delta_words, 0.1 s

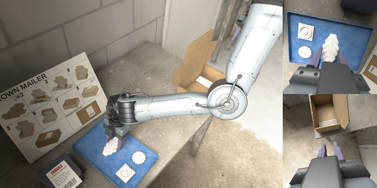R 522 642 983, -39 83 -39, -71 0 71, 26. L -88 783 445, -13 98 -16, -78 0 63, 51. Base. Camera 1630, 2 74 67, 100 -3 0

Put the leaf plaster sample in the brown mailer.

R right 0 L right 26 up 37 away 23 cw 12 close 6 B500500500
